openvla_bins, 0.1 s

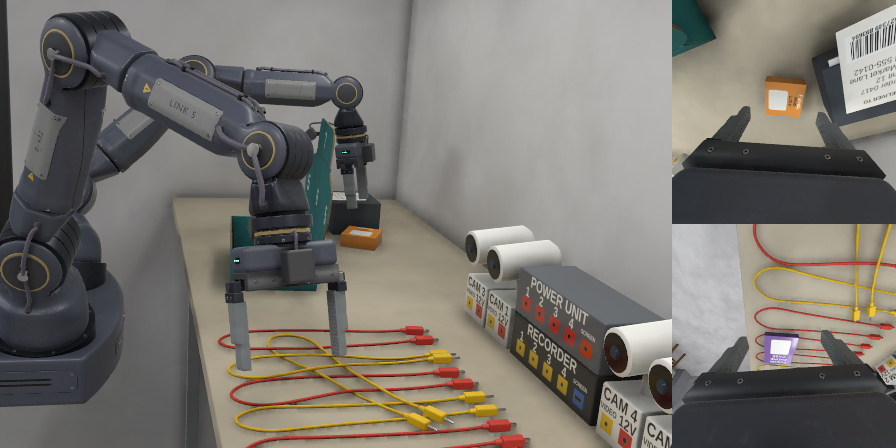R -49 143 884, 9 100 -3, 88 -6 46, 105. L 46 -55 1686, 11 97 20, 25 -23 94, 95. Base. Camera 466, 7 -97 -25

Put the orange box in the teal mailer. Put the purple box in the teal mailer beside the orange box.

131 135 108 130 137 132 255 128 128 128 128 128 128 221 128 128 128
